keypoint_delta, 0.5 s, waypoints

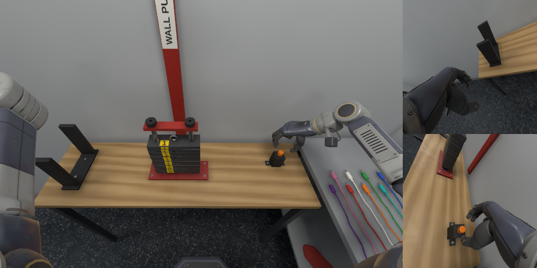R 330 538 420, -1 100 0, -86 0 51, 45, tips 15 17 124, 24 76 125, 6 76 125, -10 41 66, -21 39 59. L -547 444 95, -1 100 0, 45 1 -89, 45, tips 15 -17 125, 23 -77 126, 6 -77 125, -10 -40 66, -21 -39 60. Base. Head 0 48. Camera 1422, 0 74 67, 100 0 0

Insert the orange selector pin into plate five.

R499534502486501509515501492t500509499i500492499m500492499l501500499 L500500500502500496498500504t500500500i500500500m500500500r500500500l500500500 B500500500 E500500
